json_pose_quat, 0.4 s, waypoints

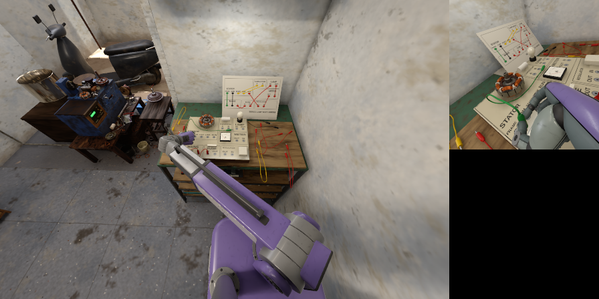R 632 431 971, 69 34 -63, 33 -93 -14, 0, tips 19 35 106, 19 55 104, 7 33 70, -8 28 64, -17 31 56. Base. Head 2 55. Camera 28 176 1666, 58 2 -82, 4 -100 0
{"arm": {"position": [0.632, 0.431, 0.971], "rotation": [0.133, -0.896, -0.125, -0.406], "gripper": 0.000, "thumb": [0.019, 0.035, 0.106], "index": [0.019, 0.055, 0.104], "middle": [0.007, 0.033, 0.070], "ring": [-0.008, 0.028, 0.064], "little": [-0.017, 0.031, 0.056]}, "base": [0.000, 0.000, 0.000], "head": [0.038, 0.953]}

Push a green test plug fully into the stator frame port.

{"arm": {"position": [0.631, 0.432, 0.955], "rotation": [0.136, -0.895, -0.129, -0.404], "thumb": [0.017, 0.044, 0.098], "index": [0.022, 0.043, 0.096], "middle": [0.007, 0.033, 0.069], "ring": [-0.008, 0.028, 0.063], "little": [-0.016, 0.031, 0.057]}}
